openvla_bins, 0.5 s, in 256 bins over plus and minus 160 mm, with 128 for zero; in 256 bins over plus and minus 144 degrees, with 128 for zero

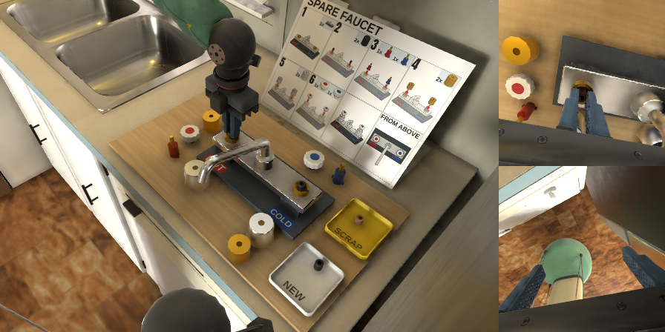R -69 303 521, -3 66 75, 53 65 -54, 110. L -39 -81 814, -3 65 76, 70 55 -45, 11. Base. Camera 1575, 3 -66 -75

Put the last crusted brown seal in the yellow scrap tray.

128 128 128 128 128 128 255 131 112 110 128 128 128 20 128 128 128
